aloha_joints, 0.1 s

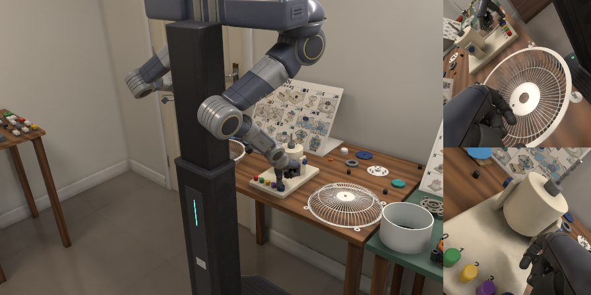R joints 19 -57 -18 101 7 -7 -31, 188 -78 41, 7 1 -100, 98 18 7, 22, tips 16 21 105, 16 73 108, 7 43 74, -10 40 66, -21 39 59. L joints -66 -51 75 76 86 -88 -122, 216 418 94, 0 0 -100, -1 100 0, 14, tips 17 -26 106, 17 -67 108, 6 -44 74, -10 -40 66, -22 -39 60. Torso joints 757. Base. Camera -843 -822 811, 63 64 -44, 69 -72 -6
[-1.147, -0.894, 1.310, 1.329, 1.508, -1.534, -2.132, 0.15, 0.017, -0.026, 0.106, 0.017, -0.067, 0.108, 0.006, -0.044, 0.074, -0.010, -0.040, 0.066, -0.022, -0.039, 0.060, 0.325, -0.987, -0.310, 1.760, 0.119, -0.124, -0.533, 0.23, 0.016, 0.021, 0.105, 0.016, 0.073, 0.108, 0.007, 0.043, 0.074, -0.010, 0.040, 0.066, -0.021, 0.039, 0.059, 0.757, 0.000, 0.000, 0.000]

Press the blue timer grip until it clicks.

[-1.149, -0.895, 1.312, 1.329, 1.508, -1.535, -2.129, 0.15, 0.017, -0.027, 0.107, 0.017, -0.067, 0.108, 0.006, -0.044, 0.075, -0.010, -0.040, 0.067, -0.021, -0.039, 0.060, 0.317, -0.966, -0.307, 1.730, 0.126, -0.111, -0.528, 0.24, 0.016, 0.020, 0.106, 0.016, 0.073, 0.108, 0.007, 0.043, 0.074, -0.010, 0.041, 0.065, -0.021, 0.039, 0.059, 0.757, 0.000, 0.000, 0.000]
